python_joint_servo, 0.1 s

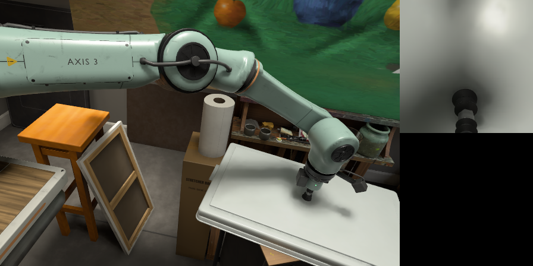R joints 54 86 -23 36 30 57 23, 578 -744 799, 7 -4 -100, -100 7 -7, 40. Camera 51 -497 1322, 81 8 -58, 17 -98 10
arm.servo_j([0.940, 1.505, -0.400, 0.632, 0.519, 0.997, 0.406])
arm.gripper.move(0.040)

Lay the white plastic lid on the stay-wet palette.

arm.servo_j([0.939, 1.502, -0.400, 0.640, 0.520, 0.994, 0.403])
